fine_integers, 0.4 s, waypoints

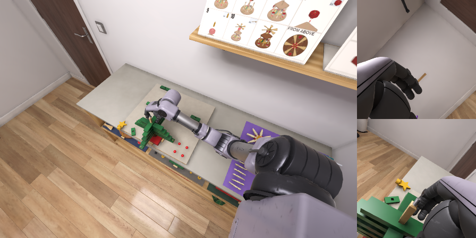R 541 -368 201, 1 15 -99, 100 2 2, 36, tips 15 21 124, 23 71 125, 5 72 126, -12 42 60, -28 39 54. L 478 295 345, 69 8 -72, -73 12 -67, 42, tips 15 -18 124, 23 -76 125, 5 -75 125, -13 -76 122, -34 -76 109. Base. Head -60 58. Camera 194 -60 894, 27 -46 -84, -87 -50 0
54063,-36806,20106,-21196,-21748,-1820,3567,1469,2054,12414,2261,7065,12512,500,7178,12564,-1158,4170,6009,-2751,3938,5439,47797,29502,34473,-16583,18193,-5737,4233,1524,-1814,12418,2307,-7561,12524,500,-7534,12508,-1339,-7625,12177,-3424,-7648,10945,0,0,0,-10513,10059

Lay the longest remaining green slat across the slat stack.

54099,-38963,26558,-21196,-21747,-1819,3540,1512,2158,12419,2269,7256,12515,500,7223,12563,-1135,4043,6623,-2750,3830,5838,47777,29500,34446,-16584,18193,-5738,4146,1531,-1801,12418,2295,-7525,12520,500,-7477,12530,-1373,-7605,12175,-3441,-7628,10946,11,3,0,-10509,10060
